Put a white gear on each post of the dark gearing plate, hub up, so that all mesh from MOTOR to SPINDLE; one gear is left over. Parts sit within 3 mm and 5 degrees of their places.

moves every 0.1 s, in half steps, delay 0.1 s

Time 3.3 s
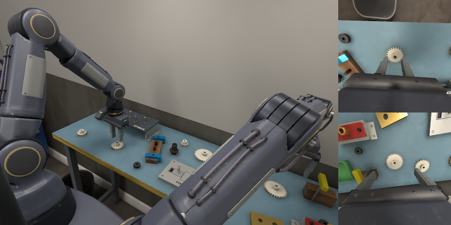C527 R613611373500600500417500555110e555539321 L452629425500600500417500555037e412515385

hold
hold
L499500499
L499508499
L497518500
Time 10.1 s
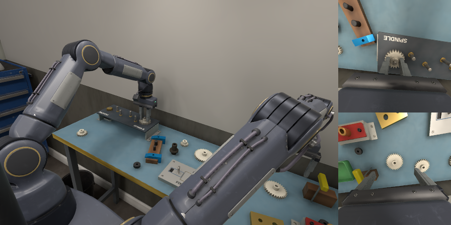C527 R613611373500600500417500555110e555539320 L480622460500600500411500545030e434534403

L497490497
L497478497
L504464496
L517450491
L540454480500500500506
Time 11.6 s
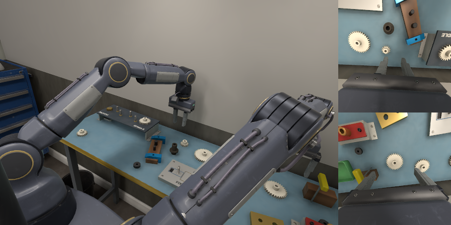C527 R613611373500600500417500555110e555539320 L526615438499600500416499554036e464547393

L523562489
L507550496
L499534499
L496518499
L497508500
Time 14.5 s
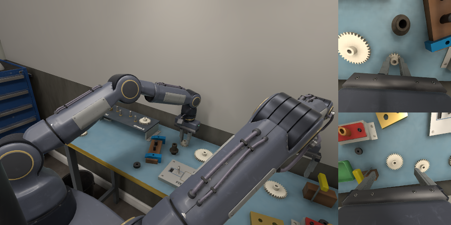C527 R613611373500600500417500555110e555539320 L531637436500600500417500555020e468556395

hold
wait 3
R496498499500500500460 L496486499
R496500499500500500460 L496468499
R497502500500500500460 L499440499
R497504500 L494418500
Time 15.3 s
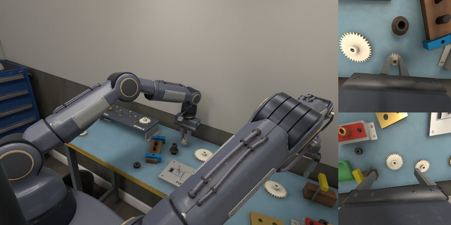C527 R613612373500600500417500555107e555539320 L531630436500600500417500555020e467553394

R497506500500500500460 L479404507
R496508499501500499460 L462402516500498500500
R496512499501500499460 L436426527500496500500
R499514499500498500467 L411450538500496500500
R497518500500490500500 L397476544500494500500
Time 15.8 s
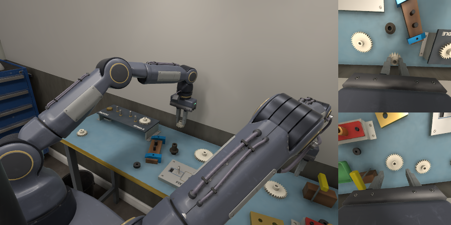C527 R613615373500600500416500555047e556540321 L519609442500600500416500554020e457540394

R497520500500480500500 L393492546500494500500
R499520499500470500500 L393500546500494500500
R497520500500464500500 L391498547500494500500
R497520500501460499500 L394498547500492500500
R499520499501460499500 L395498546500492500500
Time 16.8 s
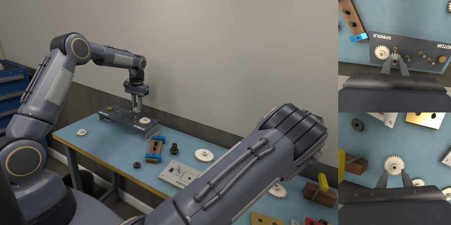C527 R613625373499600500400499494037e560544320 L463608467500600500410500543020e425529401

R499512499501472499500 L405498541
R499508499500484500500 L421502534500498500500
R499506499500494500500 L442506524
R499506499 L465512513
R499504499 L486514503
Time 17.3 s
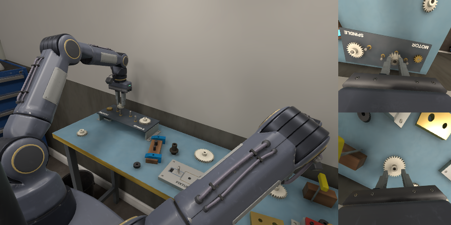C527 R613628373500600500402500481037e560545319 L445610475500600500409500542020e417531404

L497512500
R499500499
R499500499
hold
R499500499
hold
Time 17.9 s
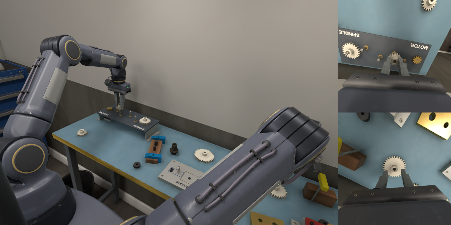C527 R613629373500600500402500481037e560546319 L445612475500600500409500542020e417532404

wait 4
L500500497
hold
hold
L500498497
hold
hold
R497502497 L499502499
R497506497 L499508499
R500510497 L499510499
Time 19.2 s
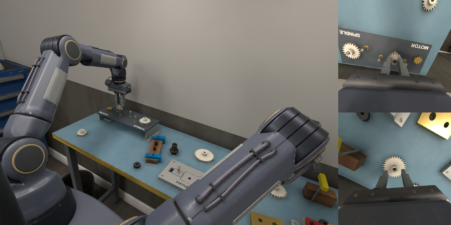C527 R613629373500600500402500481037e561546319 L445612475500600500409500542020e418532405

R500510497 L499508499500498500500
R500510497 L499508499
R499508499 L497510497
R499508499 L497510497
R499508499 L500510497
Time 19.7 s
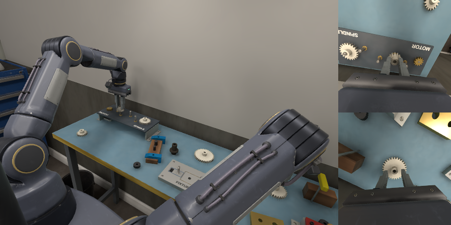C527 R613632373500600500402500481037e561547320 L445615475500600500409500541020e418533405

R499510499 L500508497
R499510499 L500508497
R499510496 L500510497
R499510496 L500510497
R499510499 L500510497
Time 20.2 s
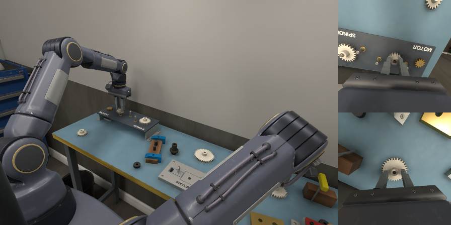C527 R613635373500600500402500481037e562548320 L445618475500600500409500541020e418533406

R499508499 L500510497
L500510497
L500508497
L500508497
L500508497
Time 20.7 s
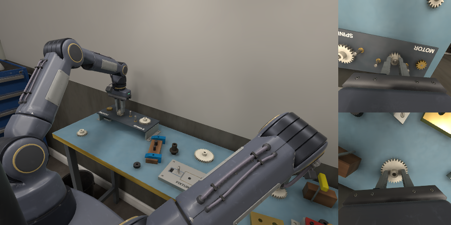C527 R613637373500600500402500481037e562549320 L445621475500600500409500541020e418534407

hold
hold
R499498499500498500478
hold
hold
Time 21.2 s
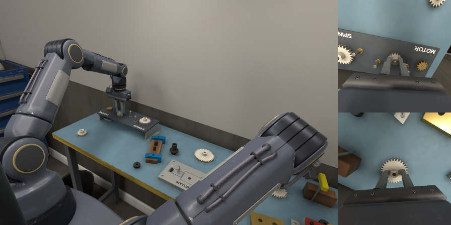C527 R613637373500600500402500480037e562549320 L445622475500600500409500541020e418534407

hold
hold
hold
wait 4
L500500497500500500510
hold
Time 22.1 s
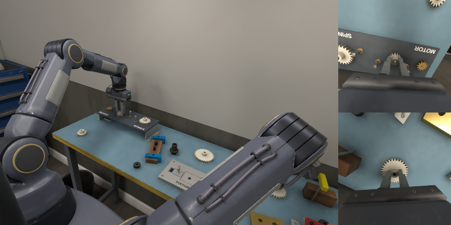C527 R613637373500600500402500480021e562549320 L445622475500600500409500541020e418534407

hold
hold
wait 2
R499494499 L496494499
R499484499 L499486499
R499464499 L496472496
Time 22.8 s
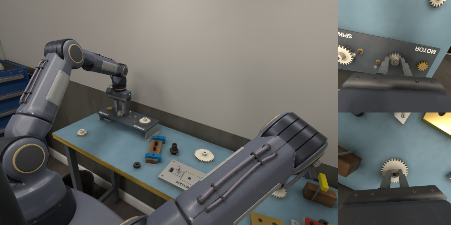C527 R613636373500600500402500480021e562548320 L445621475500600500409500541030e418534406

R499442499 L494456492
R497422494 L490456482
R493410490 L486466472
R486412477 L483482472
R477426460 L487492479
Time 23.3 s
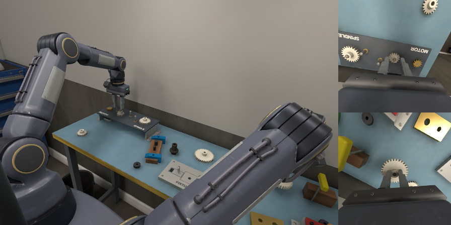C527 R612621372500600500402500480021e559542318 L443613472500600500409500541030e416529402

R472448452 L493498487
R472472452 L496498493
R477488460
R484494473
R491498486
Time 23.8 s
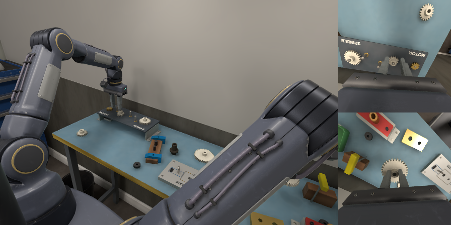C527 R606609361500600500402500480021e552528306 L441612469500600500409500541030e414527400

hold
hold
hold
B501503500
B504510501
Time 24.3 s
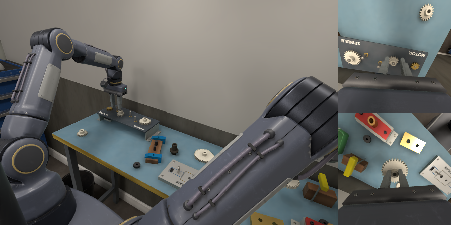C527 R605609360500600500402500480021e552528306 L441612469500600500409500541030e414527400

B508521503
B511533505
R493496504499500499500 B515543507
B518552508
B520558508
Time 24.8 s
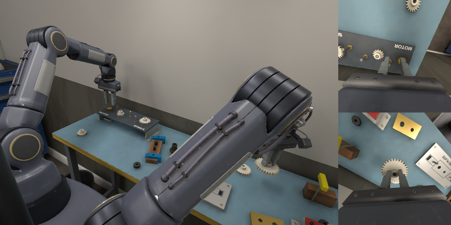C527 R592609379500600500402500478021e540528324 L426612485500600500408500539030e400527416

B520559508
B521561509
B521562509
B520557508
B518553508
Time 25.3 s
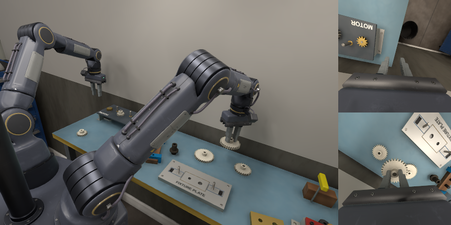C527 R568609411500600500403500475021e518528354 L399612511500600500407500536030e375527441

R501498496 B516545507
B512535505
B509525504
B505513502
hold
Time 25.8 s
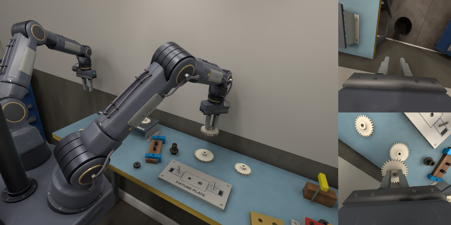C527 R555608427500600500404500473021e506528369 L384612525500600500406500534030e362526454

hold
hold
hold
hold
R489498503
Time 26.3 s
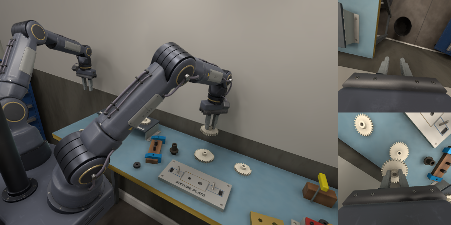C527 R555609427500600500404500473021e506528370 L385612525500600500406500534030e362527454

R475498509
R452498520
R432498531
R414498541500502500500
R407498543500508500500
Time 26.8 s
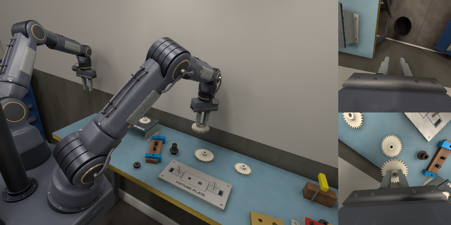C527 R542609434500600500403500474021e502524371 L385612525500600500406500534030e362527454

R401498546500516500500
R403498547500524500500
R403498547501530501500
R405498544501532501500
R404498543500534500500 L500498497
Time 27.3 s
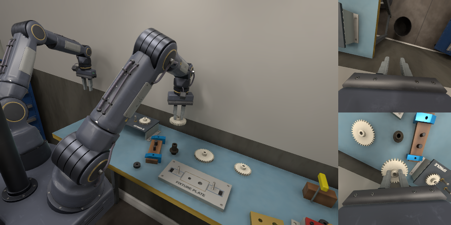C527 R516609446500600500400500496021e492521377 L385612525500600500406500534030e362527454

R403498544500536500500
R404498546501536501500
R404500546501534501500
R404498546500534500500
R405498544500536500500
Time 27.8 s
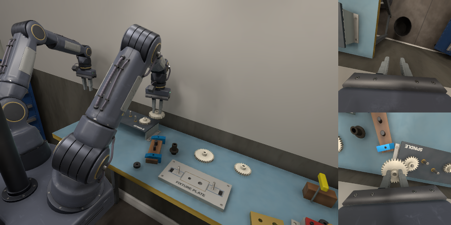C527 R490609459500600500404500528021e481520387 L385612525500600500406500534030e362527454

R405498544501536501500
R407498543501532501500
R410498543500526500500
R418500537500520500500
R432504531500512500500
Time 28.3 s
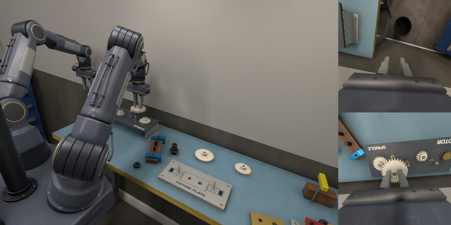C527 R466609471500600499415501553021e469523397 L384612525500600500406500534030e362527454

R451508521501506501500
R473512510
R492514503
R499510499
R501504499
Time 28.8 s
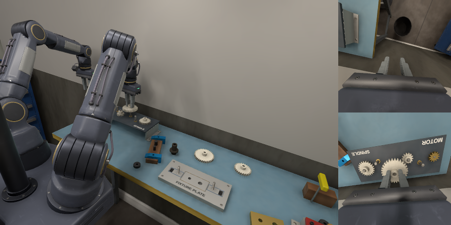C527 R458612474500600500417500555021e465525401 L385612525500600500406500534030e362527454

hold
hold
R501498496
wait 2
R503502497
R503506497
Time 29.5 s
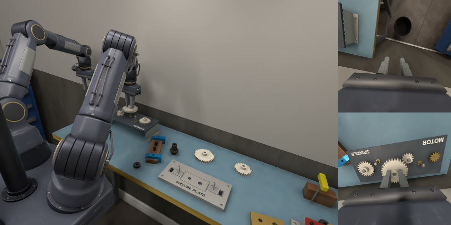C527 R459612474500600500417500555021e465525401 L384612525500600500406500534030e362527454

R501508496
R501508496
R501508496
R501510496
R500510497
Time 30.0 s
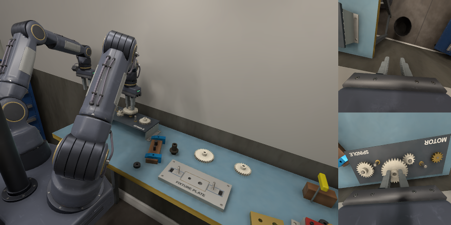C527 R459615474500600500416500555021e465526402 L384612525500600500406500534030e362527454

R500508497
R500508497
R500508497
R500510497
R500510497
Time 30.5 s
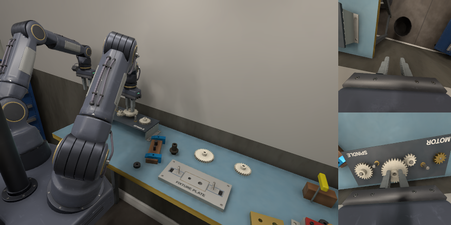C527 R459618474500600500416500555021e465527402 L384612525500600500406500534030e362527454

R500510497
R500508497
R500508497
R500508497
R500508497
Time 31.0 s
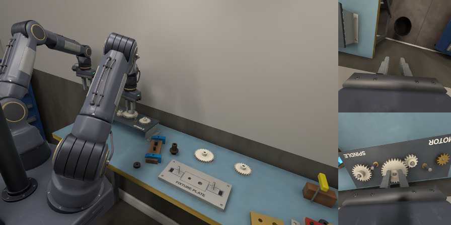C527 R459621474500600500416500555021e465528403 L384612525500600500406500534030e362527454

R500508497
hold
hold
R500502497500500500510
hold
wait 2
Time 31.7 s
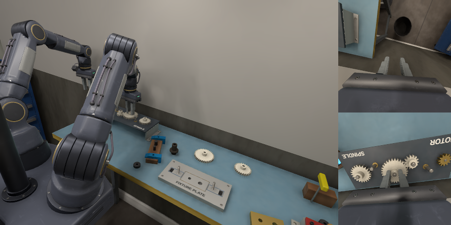C527 R459622474500600500416500555023e465528404 L384612525500600500406500534030e362527454

hold
hold
R501494499 L501496496500500500507
R501484499 L504498484
R503472497 L508498469
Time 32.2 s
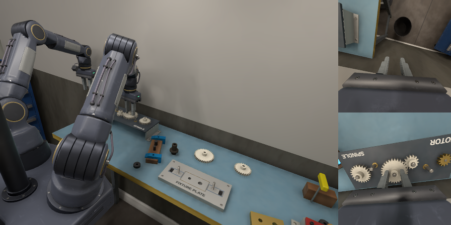C527 R459621474500600500417500555031e465528404 L385612524500600500406500534036e362526453

R511458489 L513498442
R527450482500500500506 L518498419
R554462466 L524496400500502500500
R578482453 L527496391500504500500
R592494445 L527498388500506500500
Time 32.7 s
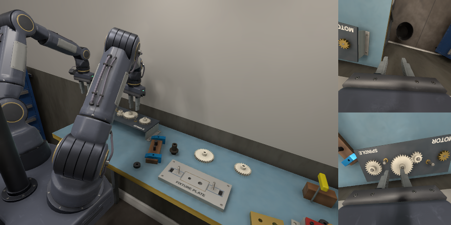C527 R469612468500600500417500555031e470522396 L390612503500600500407500536037e358516441

R596498443 L525498387500506500500
R595498442500498500500 L525498390500508500500
R597498442 L525500390500508500500
R597500442 L527500388499508501500
R597500442 L525500387497508500500
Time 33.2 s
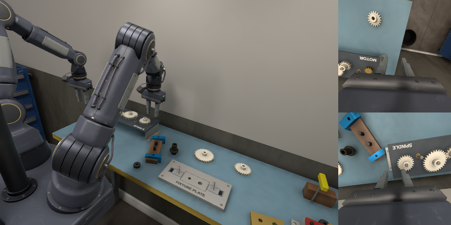C527 R495612453500600500416500554037e482518384 L397612473500600501409499542037e352509426

R593498443500498500500 L524502394499510499500
R595498442 L522510395499510499500
R595498442499498499500 L520530409500508500500
R595500445499498499500 L515552431500506500500
R595500445 L510562456
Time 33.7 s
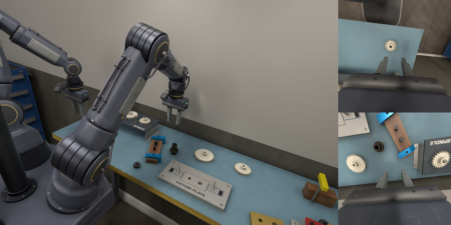C527 R521612438500600500415500553037e491518375 L402618449500600501413499549037e351507421

R596500443500498500500 L504558479
R595498442 L500544492
R592496445 L500526497
R595496442501498499500 L499514499
R595498442
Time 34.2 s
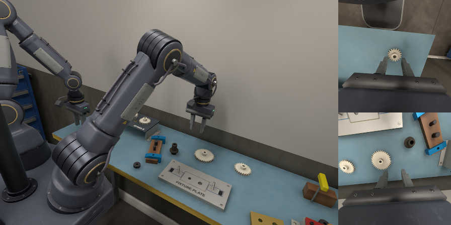C527 R546612423500600500414500551037e499522369 L403629446500600500413500549037e359509426

R593500443 L497500500
R596500443499498499500
R595500442
R592498445
R592502445
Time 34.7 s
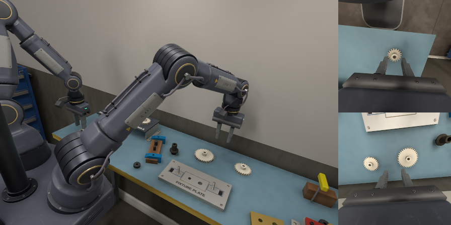C527 R572612408500600500414500550037e510530367 L403629446500600500413500549037e359509427

R586512447501498499500
R573532455
R558550464
R534560480
R514556491499500499500
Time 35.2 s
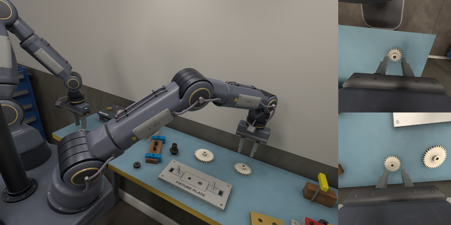C527 R590622398499600500413499550037e521544366 L403629446500600500413500549037e359509427

R503542497
R499526499
R497512497
R496504499
R497498500
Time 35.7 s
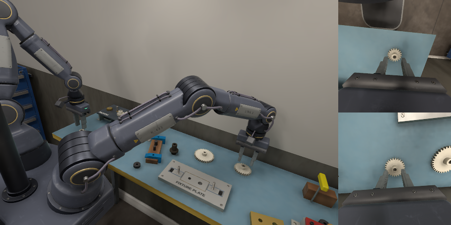C527 R591629398500600500413500550037e522547367 L403629446500600500413500549037e359509426

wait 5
L497500500
hold
hold
hold
R499506499 L496508499
R499516499 L496518499
R497524500 L499526499
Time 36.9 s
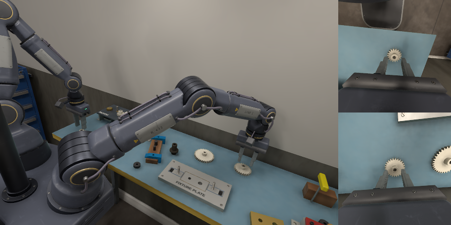C527 R591631398500600500413500550037e522548367 L403631446500600500413500549037e360509428

R496528499 L499528499
R496524499 L497526500500502500500
R497518500 L497520500
R497508500
L499502499
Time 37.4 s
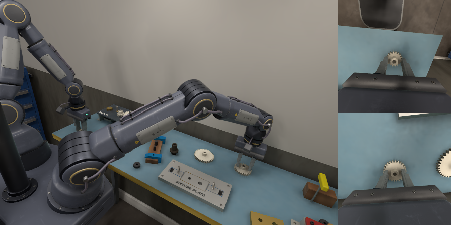C527 R590637398500600500413500550037e523550368 L403637446500600500413500550037e365511432

hold
R499496499500500500478 L497500500500500500477
hold
hold
L499498499
hold
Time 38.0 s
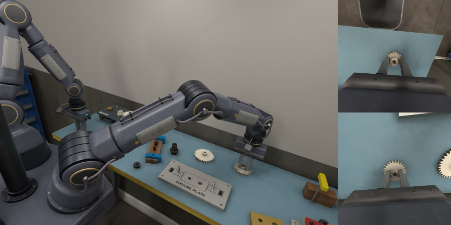C527 R591637398500600500413500550021e524550368 L403637446500600500413500550021e365511432

hold
hold
hold
R497484500 L497488500
R497466500 L497470500
R497436500 L499444499
